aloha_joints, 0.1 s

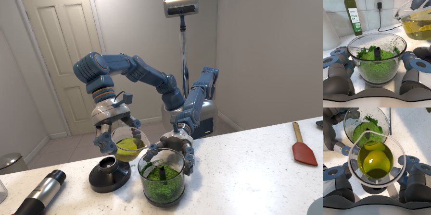R joints 44 43 26 35 -11 75 20, 574 -550 145, 49 16 -86, 54 -82 16, 71, tips 0 -48 116, 16 50 117, -16 40 117. L joints -46 100 -17 15 159 5 -66, 624 -447 69, 67 -74 -11, -74 -67 0, 99, tips 0 61 118, 15 -61 118, -15 -59 118. Torso joints 104. Camera 959 -574 376, -87 33 -38, 39 92 -10
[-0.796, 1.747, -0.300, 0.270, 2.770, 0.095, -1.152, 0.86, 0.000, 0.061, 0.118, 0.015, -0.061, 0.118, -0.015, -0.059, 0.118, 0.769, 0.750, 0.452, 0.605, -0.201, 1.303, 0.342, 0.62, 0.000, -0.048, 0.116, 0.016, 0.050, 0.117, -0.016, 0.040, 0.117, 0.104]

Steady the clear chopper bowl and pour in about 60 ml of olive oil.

[-0.798, 1.743, -0.307, 0.280, 2.780, 0.100, -1.154, 0.73, 0.000, 0.054, 0.119, 0.015, -0.054, 0.119, -0.015, -0.054, 0.119, 0.709, 0.737, 0.398, 0.612, -0.274, 1.301, 0.367, 0.49, 0.000, -0.035, 0.115, 0.015, 0.037, 0.116, -0.015, 0.032, 0.116, 0.104]
